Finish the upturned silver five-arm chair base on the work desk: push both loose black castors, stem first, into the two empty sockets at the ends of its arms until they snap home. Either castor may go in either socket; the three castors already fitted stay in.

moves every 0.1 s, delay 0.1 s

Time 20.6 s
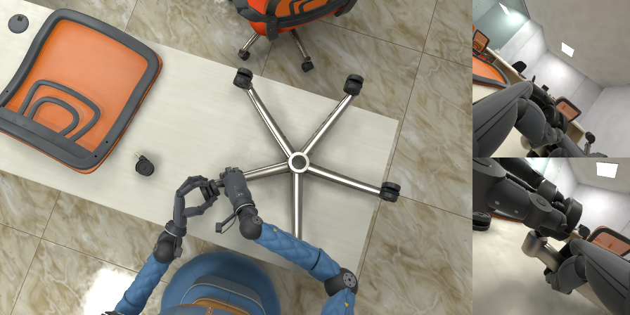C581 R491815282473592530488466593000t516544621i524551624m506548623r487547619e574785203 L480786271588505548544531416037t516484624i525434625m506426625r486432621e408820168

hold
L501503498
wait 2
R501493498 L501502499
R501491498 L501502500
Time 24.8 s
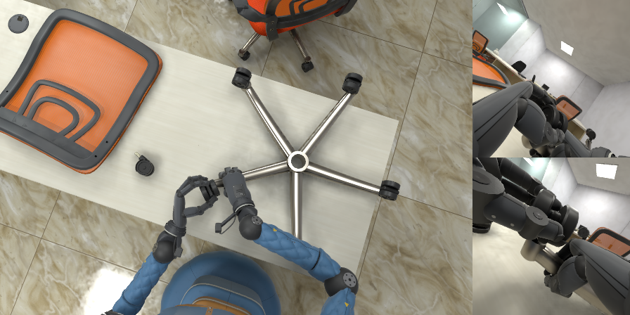C581 R491814282472591530488465593000t517538621i524552624m506548622r487548618e574785203 L479788271588506547543531415042t517486624i525432625m506423626r485429621e407819168

Rt499490501i501514501m500511501r499512501 L503502499501500500500t500506499i501488500m500493499r499493500
R502502498t500480501i502517500m500516501r499515502 L503502499t500509499i502481499m500488498r499486500
Rt500476502i502519501m500520502r498518502 L502501499t500511500i502474499m500486499r499485500
Rt501478501i502518500m500519502r498518502 L500500499t500513500m500486499r498483500
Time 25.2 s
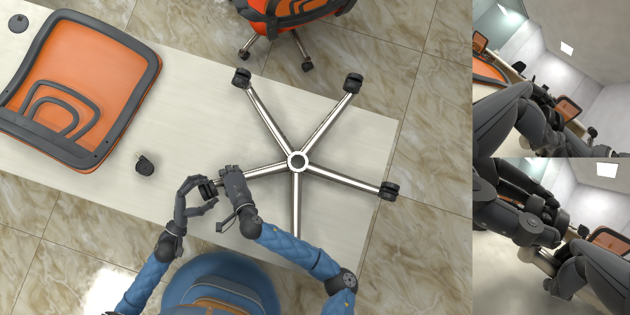C581 R492815282473592530488466593023t516524623i525566624m506561623r486562620e574785203 L480789271588506547543531416062t517493623i527416624m506413625r484418621e408820167

R500500498t500482500i502518500m500519501r498521501 Lt500514500i501488501m500486500r498483500
Rt500486500i501516500m500518500 Lt500511500m500490500r499487500
Rt500493500m500514500r499513499 Lm500495500
Rt500498500 Li500499500
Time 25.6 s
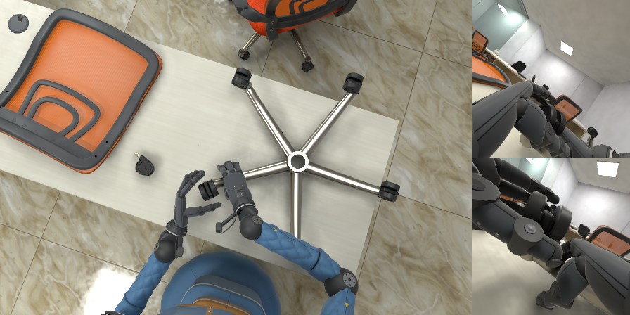C581 R491816282473592530488466593065t517504623i527586625m506583625r484584622e574785203 L480790271588506547543531416093t517508623i529399625m506398625r483399622e408820167

Rt500499500
Rr500502500
hold
hold
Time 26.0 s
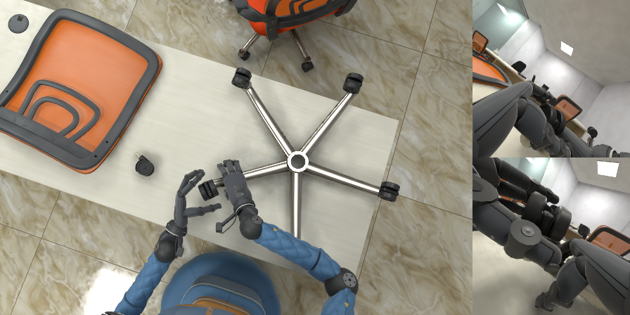C581 R492816282473592529488467593072t517502623i528591625m506591625r483591621e574785203 L480790271588506547543531416096t517510623i529398625m506397625r482397621e408820167

Rt500498500
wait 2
R503490496 L492496494
R507479492 L483493489
R509469490t500501500 L476491486500500502500
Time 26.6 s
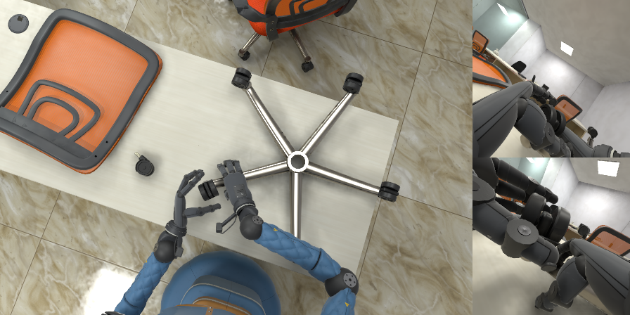C581 R492814281473592529488467594073t517501624i528591625m506591625r483591621e575784203 L479789270588506547543531415096t517510623i529398625m506397625r482397621e407819166

R510465489500499500500e516483503 L476490487500501506500
R512462488500496500500e520478503 L488492494500502511500
R515459488500493500500e524475500 L501495502500502515500
R518457487500488500500e529470497 L509497506501502517500e473490541
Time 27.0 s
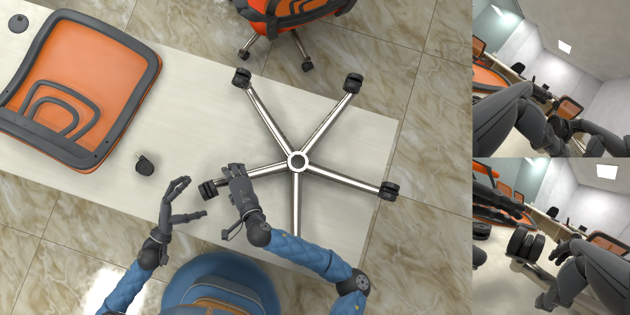C581 R497798276472592528484466593073t517502624i528591625m506591625r483591621e585775203 L470786266587517545537536415096t517510623i529398625m506397625r482397621e389812169

R520456486500484500500 L510499507501502518500
R522460486500482500500 L508502508501502518500
R523466485499481500500 L506504508500502518500
R524475483499481500500 L504506507500502518500
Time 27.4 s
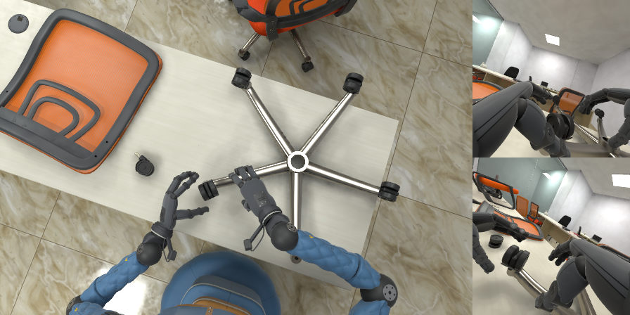C581 R506781270466592521462467586072t517502624i528591625m506591625r483591621e599761199 L474788270581539543524546414096t517510623i529398625m506397625r482397621e380807187

R526483482500481501500 L502507507501502518500
R528488482500481501500 L500510507501502518500
R529491481500481500500 L498511506501502518500
R530494480500481500500 L496511506501501518500e491483525
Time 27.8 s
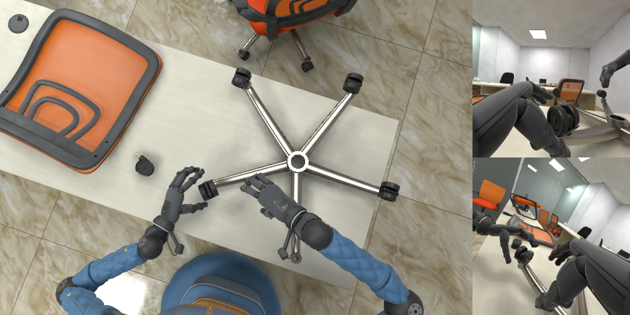C581 R517774262462592510439466572072t517502624i528591625m506591625r483591621e609756190 L474793273569560542508551414096t517510623i529398625m506397625r482397621e376801199

R532496479499481500500 L494510507501501518500
R534498478499481500500 L492510507501501518500
R536503477500481500500 L490510507501501518500
R538511477500481500500 L488509507501501518500
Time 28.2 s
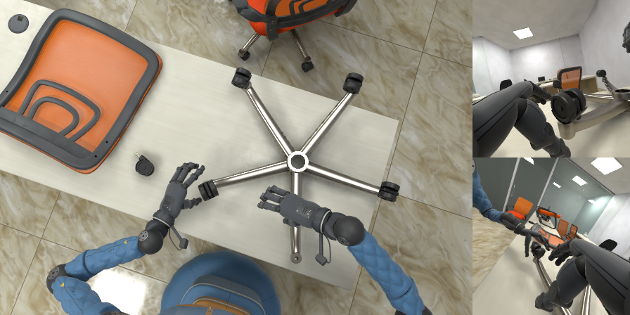C581 R531772252460592499421466552072t517502624i528591625m506591625r483591621e614759182 L470799277550575542492552415096t517510623i529398625m506397625r482397621e372793208

R539519477499481500500 L487509507501501518500
R539526478499482500500 L485508507500500518500
R537530479499483499500e503511489 L483507507500500518500
R523534481499486499500e501510493 L483505505500500518500
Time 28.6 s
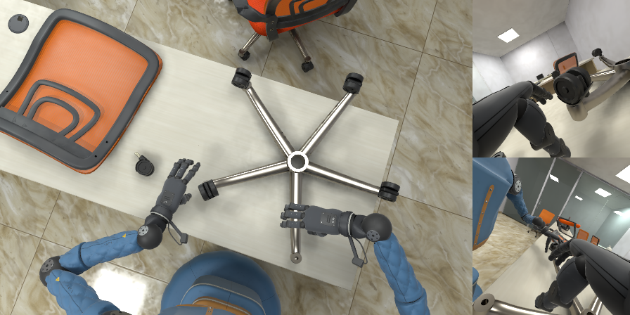C581 R548781242461592489410466528072t517502624i528591625m506591625r483591621e616765175 L463804280528586542477549416096t517510623i529398625m506397625r482397621e370787214

R506535485499490499500e498512497 L483502503500500518500
R493528490499494499500 L482499501500500517500
R487519495 L482497501500499517500
R491509498500500500500 L482494499500499518500
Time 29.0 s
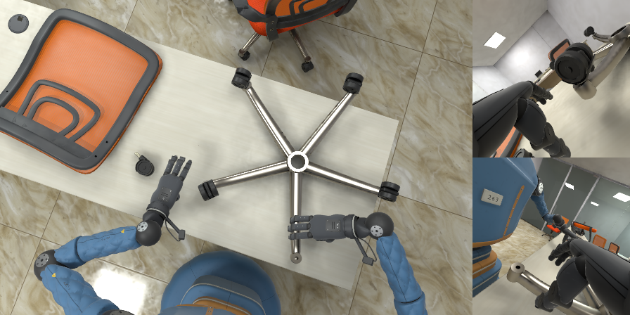C581 R551793237464592483407466517072t517502624i528591625m506591625r483591621e616768174 L456805282507590543466542416096t517510623i529398625m506397625r482397621e369783217

R497502498 L482490497500499518500
R500499499 L481488495500498518500
L481486494499498518500
L481485494499498518500
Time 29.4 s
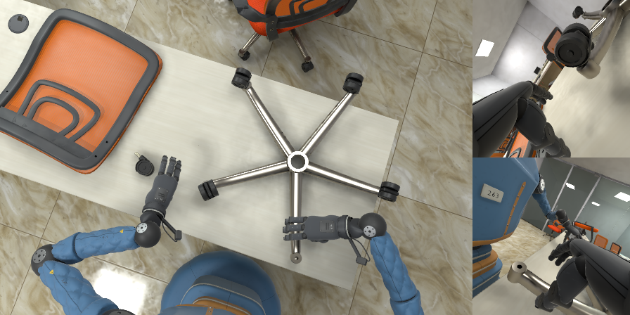C581 R549796237464592483407466516072t517502624i528591625m506591625r483591621e615770174 L446801281478588542457530415096t517510623i529398625m506397625r482397621e370779222

L481487497499498517500
L479496504499498515500e499490506
L479505511500499511500
L484510514500500506500
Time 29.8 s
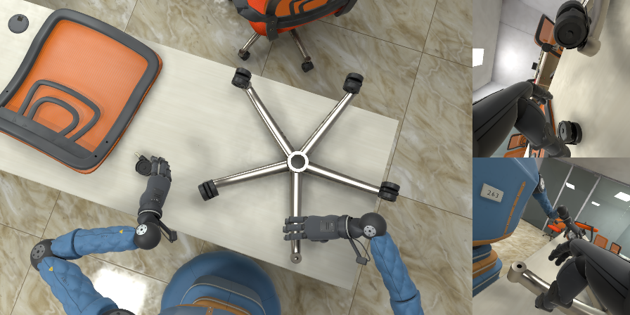C581 R549796237464592483407466517072t517502624i528591625m506591625r483591621e615770174 L437798281458581541453519414096t517510623i529398625m506397625r482397621e370776225

L490511513
L495506508
hold
hold
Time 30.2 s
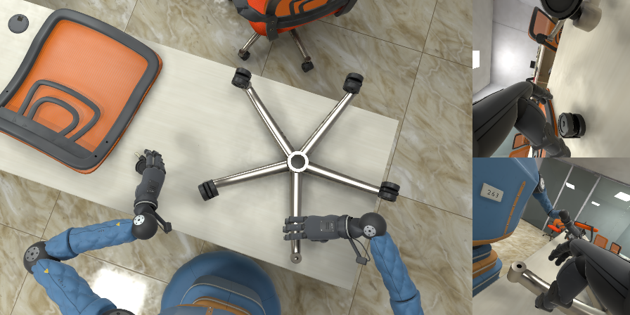C581 R549796237464592483407466517072t517502624i528591625m506591625r483591621e615770174 L432802286454579540452516414096t517510623i529398625m506397625r482397621e367773223

hold
R501506500t500505500i500495500m500495500r500495500 L498505501t500491501i500504500m500505500r500504500
R501513500 L496512502
R500519499t500505500i500495500m500495500r500495500 L494517503i500504500m500505500r500504500
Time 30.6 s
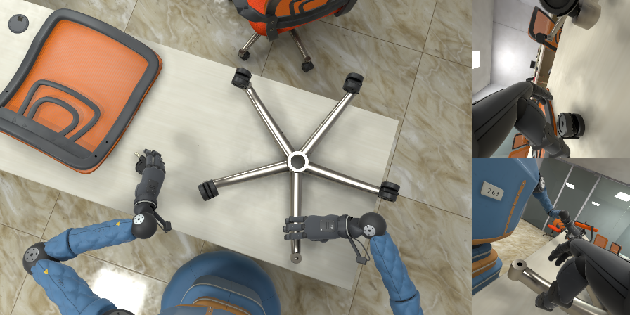C581 R549799237464592483407466517065t517505624i527587625m506587625r484587621e615771173 L431805287454579540452517414085t517503624i528402625m506401625r483400621e367773222

R498522499t500505500i500495500m500495500r500495500 L493520504t500495500i500504500m500505500r500504500
R496522498t500505500i500495500m500495500r500495500 L493520504t500495500i500504500m500505500r500504500
R494519496t500505500i500495500m500495500r500495500 L494518504t500495500i500503500m500505500r500504500
R494516496t500504500i500495500m500495500r500495500 L495515503t500495500i500503500m500505500r500504500
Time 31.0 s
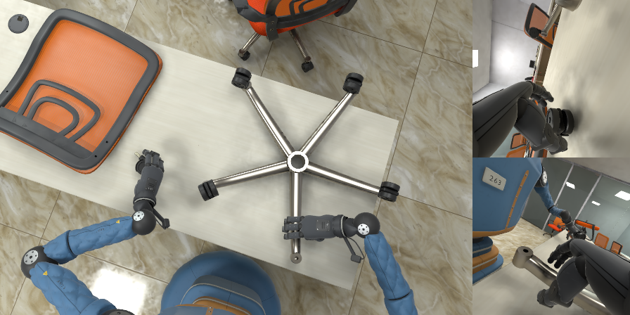C581 R547809236464592483407466517054t517511624i527581625m506581625r484582621e613775173 L428814289454579540452517414074t517497624i528406625m506407625r483405621e365774220

R494513496t500504500i500495500m500495500r500495500 L496512503t500495500i500503500m500505500r500504500
R496507497t500504500i500495500m500495500r500495500 L498506501t500495500i500503500m500505500r500504500
Rt500504500i500495500m500495500r500495500 Lt500496500i500503500m500505500r500504500
Rt500504500i500495500m500495500r500495500 L500498499t500496500i500503500m500505500r500504500
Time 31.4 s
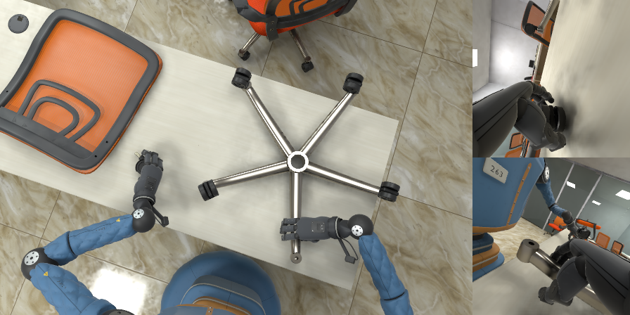C581 R546813236464592483407466517043t517516624i526575625m506575625r485575621e612777172 L427818290454579540452517414063t517491624i527410625m506413625r484410621e365775219

Rt500504500i500495500m500494500r500495500 Lt500496500i500503500m500505500r500504500
Rt500504500i500495500m500494500r500495500 Lt500496500i500503500m500505500r500504500
Rt500504500i500495500m500494500r500495500 Lt500497500i500503500m500505500r500504500
Rt500504500i500495500m500494500r500495500 Lt500497500i500504500m500501500r500505500
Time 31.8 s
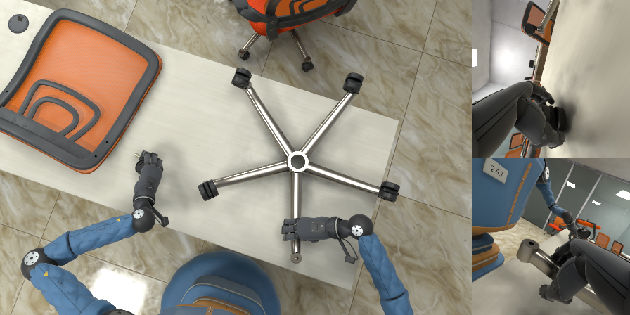C581 R546813236464592483407466517033t517520624i526569625m506568625r485570621e612777172 L427818290454579540452517414055t517488624i527413625m506418625r484414621e365775219

Rt500505500i500495500m500494500r500495500 Lt500502500r500505500
Rt500505500i499495500m500494500r500495500 Li500504500r500505500
Rt500505500i499495500m500494500r500495500 Li500504500r500505500
Rt500505500i499494500m500494500r500498500 Li500504500r500505500
